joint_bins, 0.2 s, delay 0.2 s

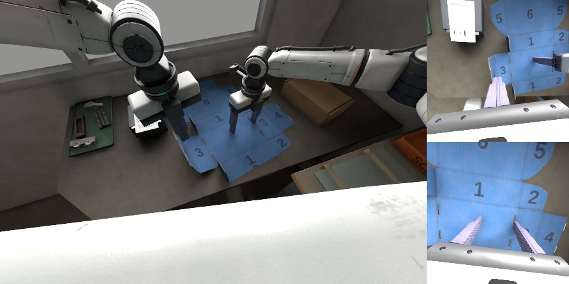R joints 83 32 -100 85 85 -76 31, 505 -168 765, 0 0 -100, 39 -92 0, 89. L joints 111 24 -109 112 103 -69 105, 390 46 900, 4 -8 -100, 39 -92 9, 0. Torso joints 312. Base. Head -7 59. Camera 137 -7 1266, 52 -6 -85, -12 -99 0

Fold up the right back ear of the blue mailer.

129 125 134 96 135 124 98 84 111 92 128 77 130 121 114 113 128 128 128 128 128 128
